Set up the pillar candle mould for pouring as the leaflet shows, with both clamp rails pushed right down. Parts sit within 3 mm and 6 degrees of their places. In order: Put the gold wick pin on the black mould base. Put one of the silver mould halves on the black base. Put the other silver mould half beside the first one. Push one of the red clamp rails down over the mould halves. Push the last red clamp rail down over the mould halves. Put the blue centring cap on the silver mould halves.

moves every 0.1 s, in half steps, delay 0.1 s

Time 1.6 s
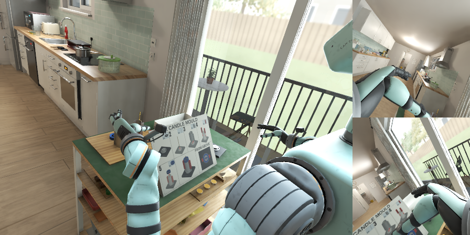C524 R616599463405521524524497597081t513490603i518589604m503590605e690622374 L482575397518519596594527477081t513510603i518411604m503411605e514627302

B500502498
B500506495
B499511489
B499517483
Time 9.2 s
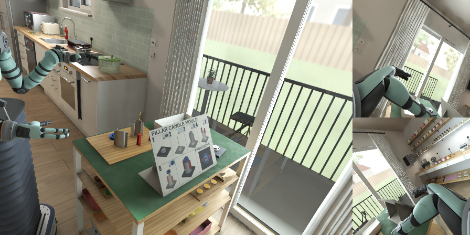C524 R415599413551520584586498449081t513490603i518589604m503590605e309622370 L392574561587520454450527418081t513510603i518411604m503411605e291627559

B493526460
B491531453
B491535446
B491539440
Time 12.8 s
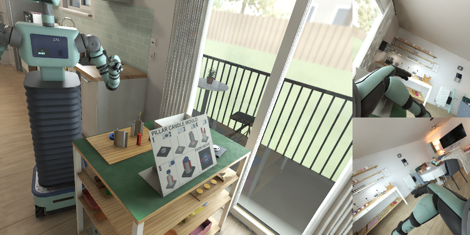C524 R286599485591520464463497407081t513490603i518589604m503590605e225622578 L428574532468519407411527536081t513510603i518411604m503411605e407627630

B470562432
B470563431
B470564430
B471564431
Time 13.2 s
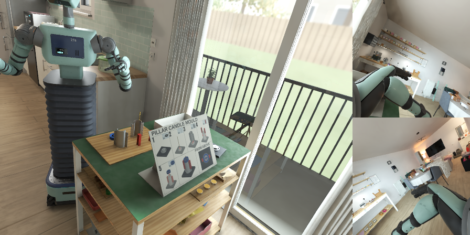C524 R282599518581520445445497417081t513490603i518589604m503590605e241622621 L431574535450519416420527554081t513510603i518411604m503411605e430627634

B471562433
B472559435
B473557438
B474553442
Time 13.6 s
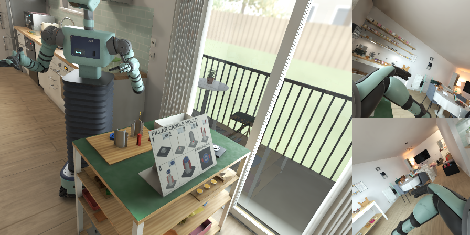C524 R285599550568520430429497430081t513490603i518589604m503590605e266622659 L434574535434519428432527569081t513510603i518411604m503411605e454627633

B476548447
B479543453
B482537459
B485531465
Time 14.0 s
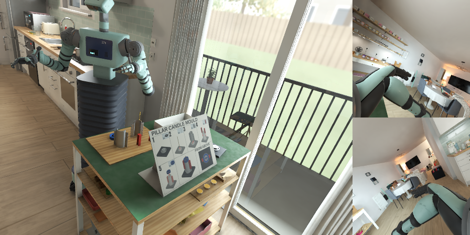C524 R292598573557520420419497442081t513490603i518589604m503590605e291622685 L437574536423519439444527578081t513510603i518411604m503411605e472627629

B487524473
B491517481
B495510489
hold
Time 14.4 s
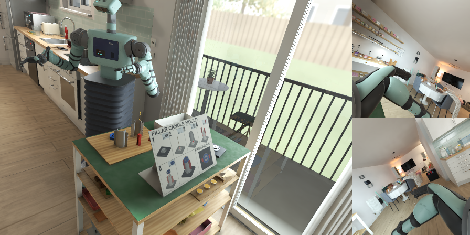C524 R297598584550520416415497448081t513490603i518589604m503590605e306622697 L439574536419519445450527582081t513510603i518411604m503411605e481627625

hold
B500500500
B497505495
B490516485
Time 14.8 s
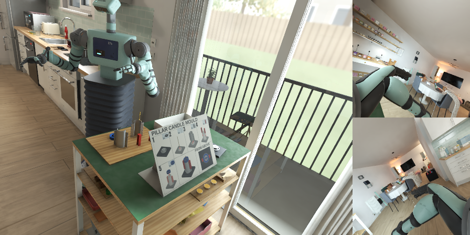C524 R295599584550520416414498448081t513490603i518589604m503590605e307622698 L437574535419520445451527583081t513510603i518411604m503411605e482627625

B483529473
B477539464
B474544459
B474545459
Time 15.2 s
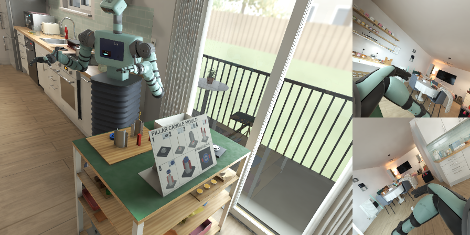C524 R305599598543520412410497456081t513490603i518589604m503590605e324622709 L442574537414519453458527587081t513510603i518411604m503411605e493626623

B477540463
B482529472
B490515485
hold
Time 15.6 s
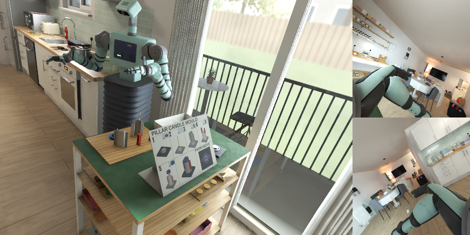C524 R319598613533521408406497465081t513490603i518589604m503590605e347622722 L449574539410519461467526590081t513510603i518411604m503411605e506627618

hold
hold
hold
hold
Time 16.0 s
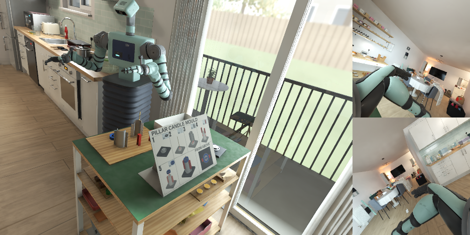C524 R315599613533520408406498465081t513490603i518589604m503590605e349622724 L445574538410520462467527591081t513510603i518411604m503411605e507627618

hold
hold
hold
hold
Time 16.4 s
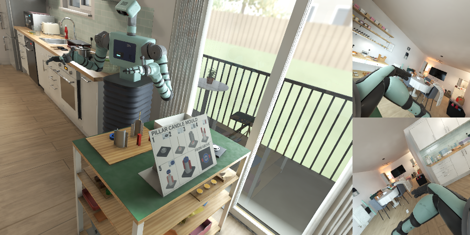C524 R317599613533521408406497465081t513490603i518589604m503590605e349622723 L447574538410519461467527591081t513510603i518411604m503411605e507627618

hold
hold
Li501500500
Lm501500500
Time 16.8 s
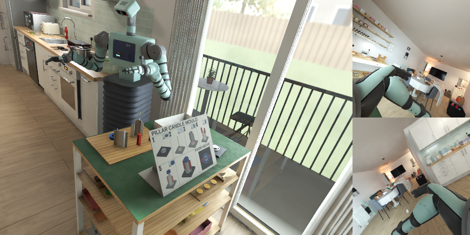C524 R316599613533520408406497465081t513490603i518589604m503590605e349622723 L446574538410519461467527591081t513510603i518411604m503411605e507627618

Li502500500m502500500
hold
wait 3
L503500500i500502501
L511512506503504497500t500498501i500503501m500501500
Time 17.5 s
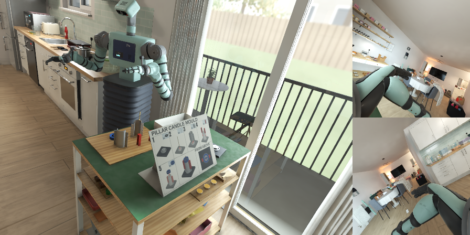C524 R317599613533520408406497465081t513490603i518589604m503590605e349622723 L446574538410519461467527591081t513510603i520411604m505411605e507627618

L519526512506506495500t500492502i500506502m500504501
L525534515507508493500t500496501i500503500m500505500
L527538516507510493500t500493502i500503501
L530540516507512493500t500499500i500499500m500500499
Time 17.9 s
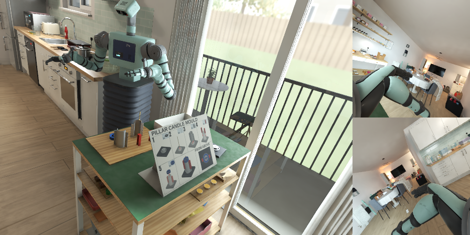C524 R316599613533520408406497465081t513490603i518589604m503590605e349622723 L450580541409524466471524593078t513506605i520416606m505414606e514625623

L530542516508512490500t500497500i500500499m500504500
L527542516508510490500t500499499i500500499m500505500
L527542516509510492500t500498499i500503499m500505500
L527542516508510490500t500497500i500505499m500505500
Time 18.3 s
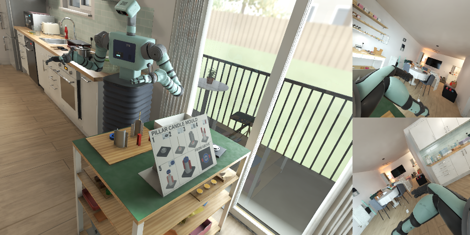C524 R317599613533520408406497465081t513490603i518589604m503590605e349622723 L456590544408531475481521596071t513502605i520419607m505418605e527619631

L529542517508510490500t500496500m500505500
L529542517508510490500t500495500i500501499m500505500
L527542516508512490500i500502499m500505500
L527542516506512492500t500496500i500503500m500505500e534460517
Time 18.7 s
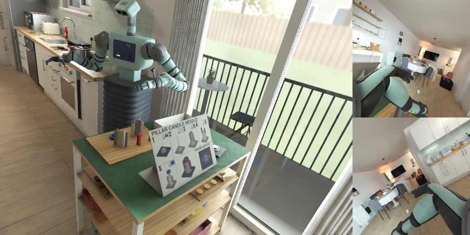C524 R317599613533520408406497465081t513490603i518589604m503590605e349622723 L463600548409539484489516598061t513498605i520424606m505424605e537610637

L527542516505510490500t500496500i500504500m500505500
L526542514506510489500t500496500i501505500m500505500
L525542515506510489500t500494500i501507500m500505500
L527542516506510489500t500496500i500504500m500505500
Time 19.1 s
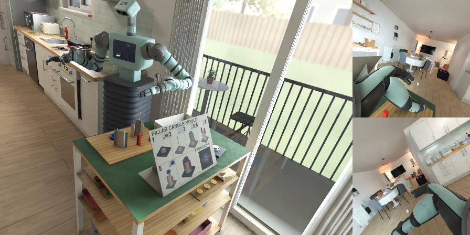C524 R317599613533520408406497465081t513490603i518589604m503590605e349622723 L469610552411545493498512599051t513493605i520428605m505430605e544602641

L527542516506512489500t500494500i500505500m500505500
L527542516506512489500t500496500i500505500m500505500
L527542516506510489500t500494500i500505500m500505500
L526542517506510489500i500505500m500505500
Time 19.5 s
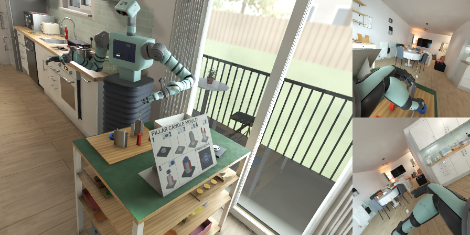C524 R317599613533520408406497465081t513490603i518589604m503590605e349622723 L475620556415552502507508599039t513487605i520435605m505436605e546599644

L526542517503510489500t500496500i500506500m500505500
L527542516503510489500t500495500i500506500m500505500
L526540514505510488500t500495500i500506500m500505500
L522534513505510490500t500495500i500505500m500504500
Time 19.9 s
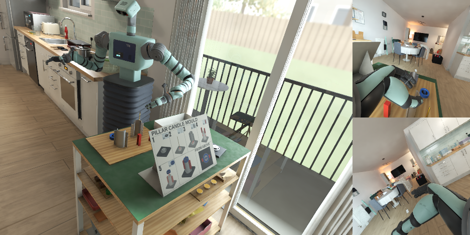C524 R317599613533520408406497465081t513490603i518589604m503590605e349622723 L482630560420559510515504599028t513482605i520442606m505442605e545600646

L516526509503508492500t500495500
L508514506t500495499i499503499m500503499
Lt501489497i499506498m500506498
Lt500498500i500501500m500501500
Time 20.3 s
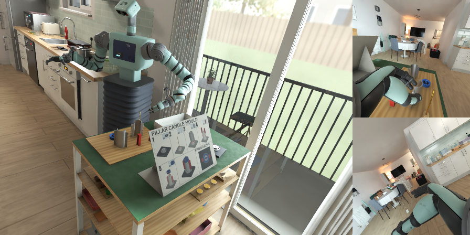C524 R317599613533521408406497465081t513490603i518589604m503590605e349622723 L486636562424563516521501598017t513476605i520447605m505447605e545600647

Lt499501501i501498501m500498501
L499498499
Li500498500
L493502501
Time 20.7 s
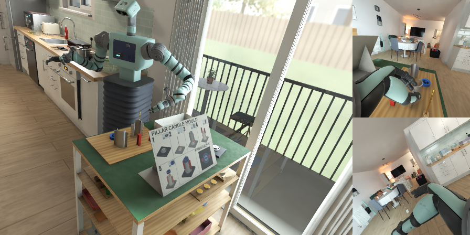C524 R317599613533520408406497465081t513490603i518589604m503590605e349622723 L486636562424563516521500598015t513474605i520447605m505447605e545600647

L481508503
L471514504
L464518505
L461522505e482524500
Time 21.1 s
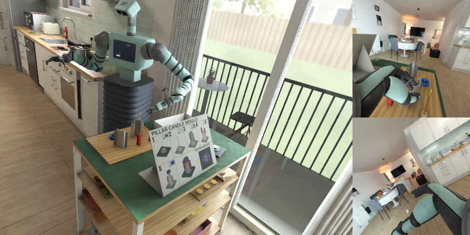C524 R317599613533520408406497465081t513490603i518589604m503590605e349622723 L482639563424563516521500598016t513475605i520446605m505447605e544601646

L463522507
L466522507
L468522507
L471518504
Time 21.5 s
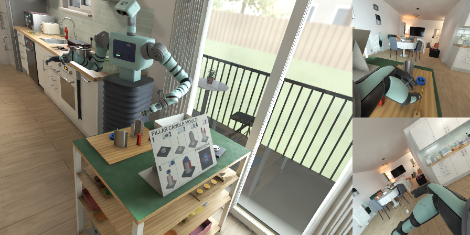C524 R317599613533520408406497465081t513490603i518589604m503590605e349622723 L474644564424563516521500598016t512475605i520446605m505447605e540606646

L476516503
L484510503
hold
hold
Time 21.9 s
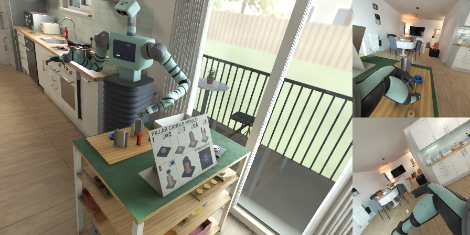C524 R317599613533520408406497465081t513490603i518589604m503590605e349622723 L469648565424563516521500598016t512475605i520446605m505447605e538609646

L500498500
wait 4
L499496499
hold
hold
L500498500
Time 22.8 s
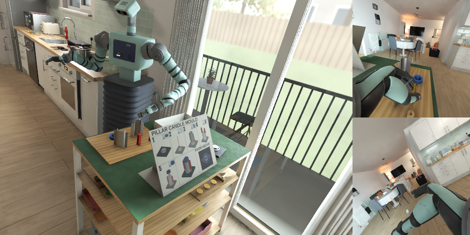C524 R317599613533520408406497465081t513490603i518589604m503590605e349622723 L469648565424563516521500598016t512475605i520446605m505447605e538609646

Lt500496500i500502500m500503500
Lt500494500i500504500m500505500
Lt500494500i500504500m500505500
Lt500494500i500504500m500505500
Lt500494500i500505500m500505500
Lt500494500i500505500m500505500
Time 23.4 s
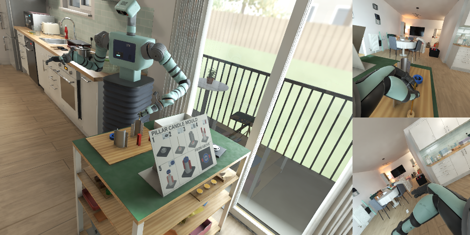C524 R317599613533520408406497465081t513490603i518589604m503590605e349622723 L469648565424563516521500598005t513469605i520450605m505452605e538609646

Lt500499499i500505500m500501499
Lt500498499i500504500m500502499
Lt500494498i500500499
Lm500503499
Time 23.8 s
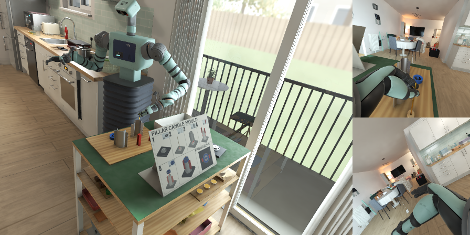C524 R317599613533520408406497465081t513490603i518589604m503590605e349622723 L469648565424563516521500598000t513467605i520455606m505454606e538609646

hold
L500496500
L500488500
L497478500
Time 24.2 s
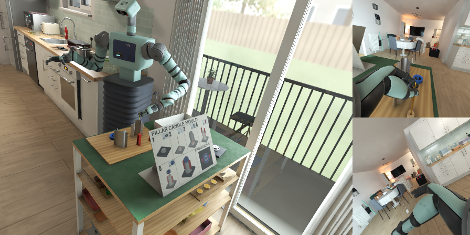C524 R317599613533520408406497465081t513490603i518589604m503590605e349622723 L469648565424563516521500598000t513465605i520454605m505454606e538609646

L497472500
L500468500
L500470500
L499476501
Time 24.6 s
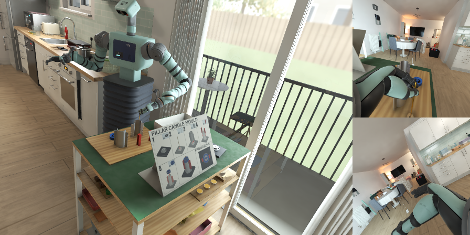C524 R317599613533520408406497465081t513490603i518589604m503590605e349622723 L469642565424563516521500598000t513465605i520454605m505454606e540606645

L497484500
hold
hold
hold
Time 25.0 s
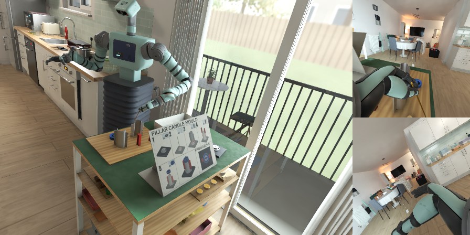C524 R317599613533520408406497465081t513490603i518589604m503590605e349622723 L469639565424563516521500598000t513464605i520454605m505454606e542604645

L517494498500494500500
L534490496500486500500
L553486496499478499500
L570484494497472497500e504486550
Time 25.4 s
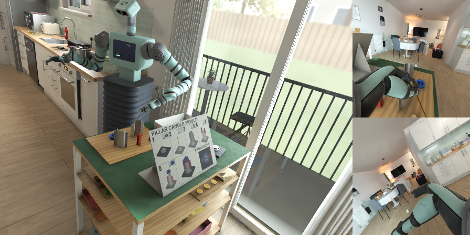C524 R317599613533520408406497465081t513490603i518589604m503590605e349622723 L474638564423563510514500599000t513464605i520454605m505454606e543603647

L583482493497466497500
L587482492499464496500
L588482491499462496500
L588482491499462496500
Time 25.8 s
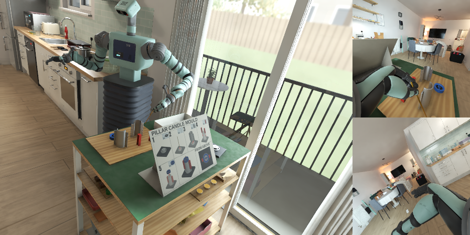C524 R317599613533520408406497465081t513490603i518589604m503590605e349622723 L492635562425565490489502599000t513464605i520454605m505454606e544599658

L588480491499462496500e489498539
L590480489499462496500e485506535
L590482489499462496500
L587482489500462494500
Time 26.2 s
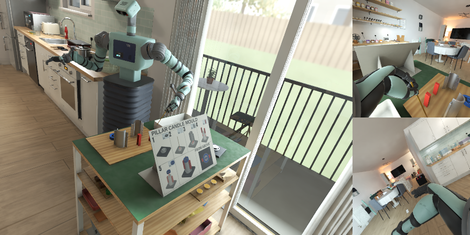C524 R317599613533520408406497465081t513490603i518589604m503590605e349622723 L512631559433567469461503592000t513464605i520454605m505454606e543597666

L587484489500462494500
L588484488502460496500
L588486488502460496500
L587492486500462494500
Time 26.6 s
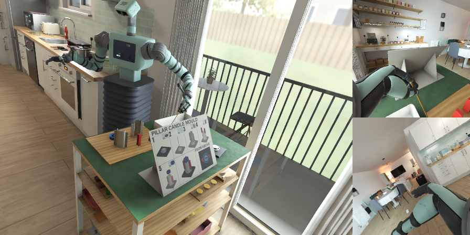C524 R317599613533520408406497465081t513490603i518589604m503590605e349622723 L532627556446569452437504577000t513464605i520454605m505454606e540600669

L589500485500462494500
L589504485503460495500
L587510486503460495500
L586514488503462495500
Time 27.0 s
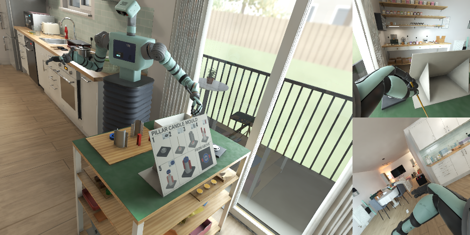C524 R317599613533520408406497465081t513490603i518589604m503590605e349622723 L553628553463572440418506557000t513464605i520454605m505454606e537605666

L586516488504462496500
L586518488504460496500
L586520488503460495500
L584520489503460495500
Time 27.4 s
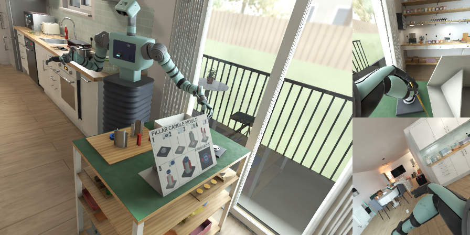C524 R317599613533520408406497465081t513490603i518589604m503590605e349622723 L572632550483574435406507532000t513464605i520454605m505454606e534612657

L584518489504462496500
L580516487504464496500
L566516489503468497500
L551514491503474497500
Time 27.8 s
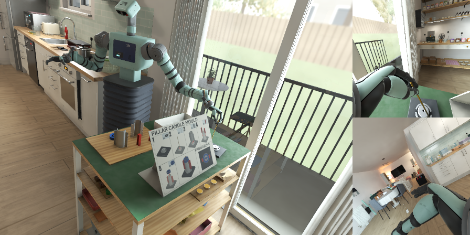C524 R317599613533520408406497465081t513490603i518589604m503590605e349622723 L591636548502575434401508506000t513464605i520454605m505454606e531616644

L531512496503484497500
L513512496501492499500
L503508497501496499500
hold
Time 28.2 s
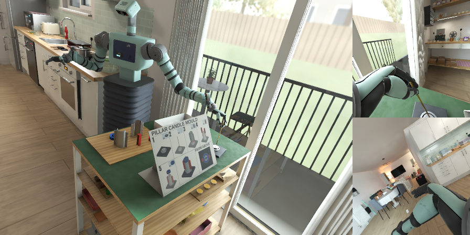C524 R317599613533521408406497465081t513490603i518589604m503590605e349622723 L598640547509576436400509496000t513464605i520454605m505454606e530617637

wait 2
L497496500
hold
L493500504
L488506505
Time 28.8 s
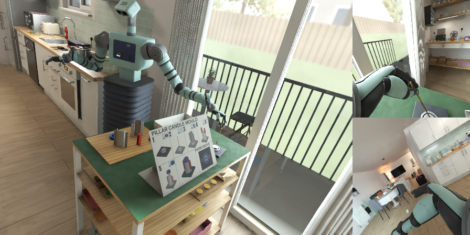C524 R317599613533521408406497465081t513490603i518589604m503590605e349622723 L598640547510576436401509496000t513464605i520454605m505454606e530617636

L491508502
L499508499
L501510499
L500508497
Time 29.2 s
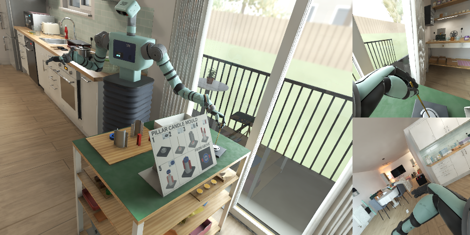C524 R317599613533520408406497465081t513490603i518589604m503590605e349622723 L596642548510576436401509496000t513464605i520454605m505454606e529618637

L495502491
L490496482
L488494478
L488494478
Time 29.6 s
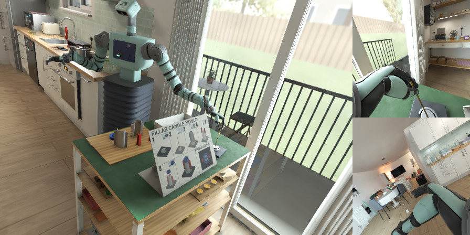C524 R317599613533520408406497465081t513490603i518589604m503590605e349622723 L596644546510576436401509496000t513464605i520454605m505454606e528618635

L488494478
L488496481
L490498482
L492502488
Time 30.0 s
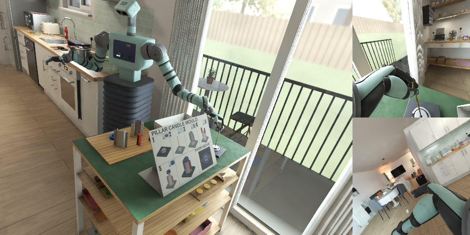C524 R317599613533521408406497465081t513490603i518589604m503590605e349622723 L594643541510577436401509496000t513464605i520454605m505454606e527619631

L495506494
L497508497
L499504499
hold
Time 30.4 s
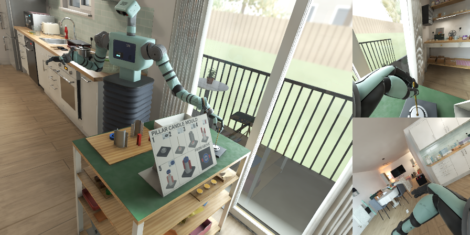C524 R317599613533521408406497465081t513490603i518589604m503590605e349622723 L593645539510577436401509496000t513464605i520453605m505454606e526619629

L499498501
hold
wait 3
L497494500
hold
